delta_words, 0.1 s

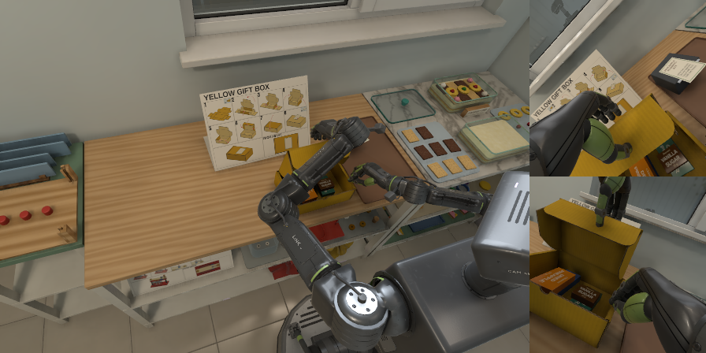R 391 891 628, -48 85 20, -38 -41 83, 0, tips 14 50 121, 22 52 125, 4 51 123, -12 51 122, -27 53 109. L 268 763 683, -3 100 7, 24 7 -97, 51, tips 15 -13 124, 21 -79 125, 4 -79 125, -12 -80 122, -27 -82 109. Base. Camera 980, 6 82 58, 100 -7 0

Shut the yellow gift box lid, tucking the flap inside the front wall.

R down 12 near 2 tipnear 1t506528481i497478489m501490496r500500500l500500500 L right 5 down 13 near 15 tipaway 0 close 3t500497500i500500500m500500500r500499500l500500500 B500500500
